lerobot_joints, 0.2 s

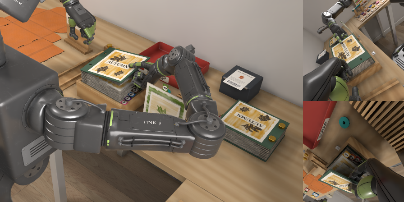R joints 80 54 -77 102 121 -62 129, 465 -74 936, -2 100 -7, 0 -7 -100, 0, tips 15 40 124, 24 53 125, 7 55 124, -9 40 61, -21 40 55. L joints 103 50 -94 94 127 -70 -51, 464 161 942, 1 0 -100, 1 100 0, 18, tips 17 -24 106, 17 -69 107, 6 -44 75, -10 -40 66, -21 -39 60. Torso joints 301. Base. Camera -381 -715 1632, 66 43 -62, 59 -80 7
{"right_j1.pos": 80.2, "right_j2.pos": 53.5, "right_j3.pos": -77.5, "right_j4.pos": 102.1, "right_j5.pos": 121.4, "right_j6.pos": -61.6, "right_j7.pos": 128.8, "right_grip.pos": 0, "right_thumb_x.pos": 14.8, "right_thumb_y.pos": 39.9, "right_thumb_z.pos": 123.5, "right_index_x.pos": 24.2, "right_index_y.pos": 52.6, "right_index_z.pos": 125.4, "right_middle_x.pos": 6.8, "right_middle_y.pos": 55.2, "right_middle_z.pos": 124.0, "right_ring_x.pos": -9.4, "right_ring_y.pos": 39.8, "right_ring_z.pos": 61.5, "right_little_x.pos": -20.7, "right_little_y.pos": 39.7, "right_little_z.pos": 55.4, "left_j1.pos": 103.4, "left_j2.pos": 50.4, "left_j3.pos": -94.4, "left_j4.pos": 93.6, "left_j5.pos": 126.8, "left_j6.pos": -70.3, "left_j7.pos": -51.2, "left_grip.pos": 19, "left_thumb_x.pos": 16.7, "left_thumb_y.pos": -23.7, "left_thumb_z.pos": 106.0, "left_index_x.pos": 17.1, "left_index_y.pos": -69.5, "left_index_z.pos": 107.3, "left_middle_x.pos": 6.1, "left_middle_y.pos": -43.7, "left_middle_z.pos": 74.5, "left_ring_x.pos": -9.8, "left_ring_y.pos": -40.2, "left_ring_z.pos": 66.2, "left_little_x.pos": -21.2, "left_little_y.pos": -39.2, "left_little_z.pos": 59.7, "t1.pos": 300.8, "forward.pos": 0.0, "left.pos": 0.0, "turn_left.pos": 0.0}

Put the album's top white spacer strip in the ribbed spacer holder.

{"right_j1.pos": 80.4, "right_j2.pos": 53.4, "right_j3.pos": -77.1, "right_j4.pos": 101.9, "right_j5.pos": 121.9, "right_j6.pos": -61.8, "right_j7.pos": 128.9, "right_grip.pos": 0, "right_thumb_x.pos": 17.5, "right_thumb_y.pos": 58.2, "right_thumb_z.pos": 115.5, "right_index_x.pos": 20.4, "right_index_y.pos": 41.3, "right_index_z.pos": 120.3, "right_middle_x.pos": 5.9, "right_middle_y.pos": 47.6, "right_middle_z.pos": 120.4, "right_ring_x.pos": -9.4, "right_ring_y.pos": 39.8, "right_ring_z.pos": 58.5, "right_little_x.pos": -20.7, "right_little_y.pos": 39.7, "right_little_z.pos": 53.4, "left_j1.pos": 103.3, "left_j2.pos": 50.5, "left_j3.pos": -94.4, "left_j4.pos": 93.6, "left_j5.pos": 126.8, "left_j6.pos": -70.3, "left_j7.pos": -51.2, "left_grip.pos": 19, "left_thumb_x.pos": 16.8, "left_thumb_y.pos": -24.0, "left_thumb_z.pos": 106.1, "left_index_x.pos": 17.0, "left_index_y.pos": -70.1, "left_index_z.pos": 107.4, "left_middle_x.pos": 6.1, "left_middle_y.pos": -43.8, "left_middle_z.pos": 74.7, "left_ring_x.pos": -9.8, "left_ring_y.pos": -40.2, "left_ring_z.pos": 66.5, "left_little_x.pos": -21.3, "left_little_y.pos": -38.5, "left_little_z.pos": 59.2, "t1.pos": 300.9, "forward.pos": 0.1, "left.pos": 0.0, "turn_left.pos": 0.0}
